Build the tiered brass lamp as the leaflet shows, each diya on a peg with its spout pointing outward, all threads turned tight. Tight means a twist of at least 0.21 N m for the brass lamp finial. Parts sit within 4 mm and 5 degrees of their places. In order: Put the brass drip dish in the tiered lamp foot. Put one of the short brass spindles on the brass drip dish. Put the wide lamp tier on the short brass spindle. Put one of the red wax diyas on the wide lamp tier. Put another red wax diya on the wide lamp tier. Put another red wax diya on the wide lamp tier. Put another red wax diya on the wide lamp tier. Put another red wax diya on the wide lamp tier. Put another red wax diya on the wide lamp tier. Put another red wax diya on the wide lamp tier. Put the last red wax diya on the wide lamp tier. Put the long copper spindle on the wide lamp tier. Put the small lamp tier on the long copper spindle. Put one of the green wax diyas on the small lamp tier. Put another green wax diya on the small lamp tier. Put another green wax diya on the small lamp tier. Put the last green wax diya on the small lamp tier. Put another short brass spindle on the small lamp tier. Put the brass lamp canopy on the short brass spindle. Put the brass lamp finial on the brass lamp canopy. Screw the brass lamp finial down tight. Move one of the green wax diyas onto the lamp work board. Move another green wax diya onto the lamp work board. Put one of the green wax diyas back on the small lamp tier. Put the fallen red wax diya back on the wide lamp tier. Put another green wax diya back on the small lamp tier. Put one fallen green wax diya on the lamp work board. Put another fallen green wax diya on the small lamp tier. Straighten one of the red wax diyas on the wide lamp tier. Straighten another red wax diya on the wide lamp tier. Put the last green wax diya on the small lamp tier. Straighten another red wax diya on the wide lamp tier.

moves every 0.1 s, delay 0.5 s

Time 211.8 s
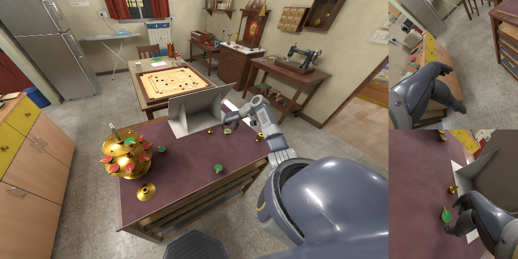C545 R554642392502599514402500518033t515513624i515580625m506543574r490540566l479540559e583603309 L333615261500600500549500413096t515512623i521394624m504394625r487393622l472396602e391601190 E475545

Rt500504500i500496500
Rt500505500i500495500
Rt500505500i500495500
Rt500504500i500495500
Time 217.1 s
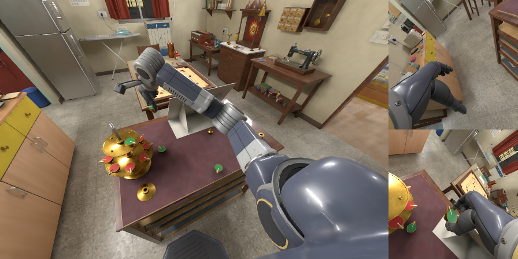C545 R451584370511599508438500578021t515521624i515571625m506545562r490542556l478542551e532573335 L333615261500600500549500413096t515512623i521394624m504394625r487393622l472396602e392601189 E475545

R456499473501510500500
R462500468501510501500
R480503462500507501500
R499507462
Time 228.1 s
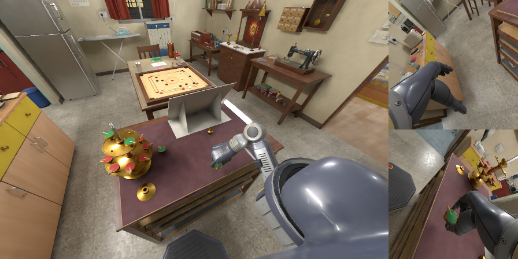C545 R526633328496599514403500475021t515520624i514569626m506544564r490541557l478541552e582623277 L333615261500600500549500413096t515512623i521394624m504394625r487393622l472396602e391601190 E475545

R454473488e476478549
R454474487500499501500e470475547
R454474488
R453474489
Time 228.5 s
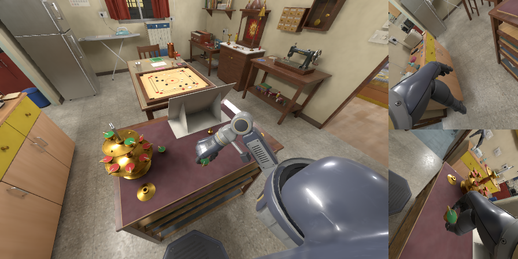C545 R509621324497599514404501474022t515520624i514569626m506545563r490542556l478541551e583617291 L333615261500600500549500413096t515512623i521394624m504394625r487393622l472396602e391601190 E475545

R453475489
R453475490500499501500
R452475492e453469522
R452476494500499501500e453470516
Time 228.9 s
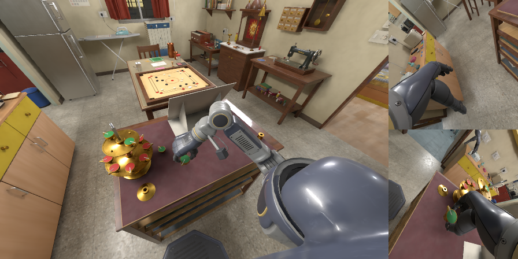C545 R489610318497599514404500472022t515520624i514569626m506545563r489542556l478541551e573607313 L333615261500600500549500413096t515512623i521394624m504394625r487393622l472396602e391601190 E475545

R451478497e452476509
R451480500500499501500e452479503
R451483506
R451487513
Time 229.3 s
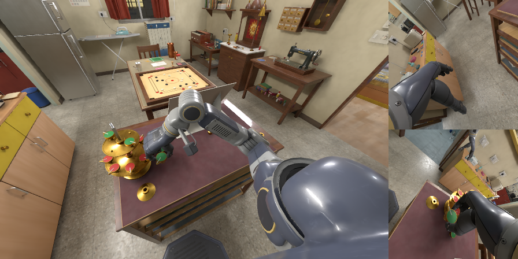C545 R468599314496599513404500471022t515520624i514569626m506545563r489542556l478541551e554595328 L333615261500600500549500413096t515512623i521394624m504394625r487393622l472396602e391601190 E475545

R453494518501499501500
R458502519
R472510515
R486515509
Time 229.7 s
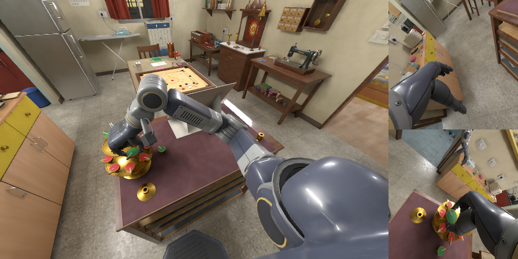C545 R446589313496599513405500470022t515520624i514569626m506545563r489542556l478541551e532583333 L333615261500600500549500413096t515512623i521394624m504394625r487393622l472396602e391601190 E475545

R496511504
hold
hold
hold
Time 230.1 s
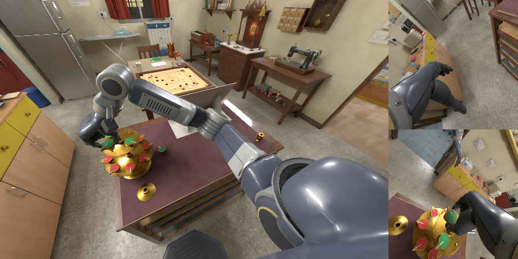C545 R425586320496599513405500469022t515520624i514569626m506545563r489542556l478541551e517575330 L333615261500600500549500413096t515512623i521394624m504394625r487393622l472396602e392601190 E475545

R503508501500499500500
R504515502
R504516502
R502512501t500511498i502489498r500501500
